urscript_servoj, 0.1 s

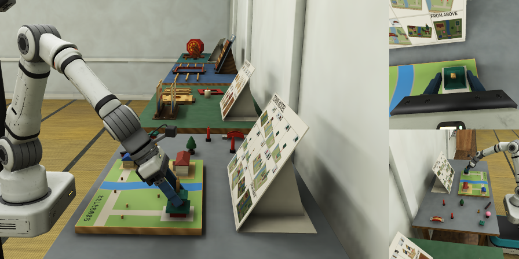R joints 37 23 100 40 34 -66, 603 -313 74, 58 1 -82, 0 -100 -1, 61. Torso joints 285. Base. Camera 673 -1194 495, -3 96 -28, 100 3 0
servoj([0.6503, 0.4002, 1.7536, 0.6950, 0.5942, -1.1581])
rq_move(114)
set_torso([0.285])
set_base([0.000, 0.000, 0.0000])

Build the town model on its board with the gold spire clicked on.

servoj([0.6503, 0.3934, 1.7465, 0.6824, 0.6047, -1.1428])
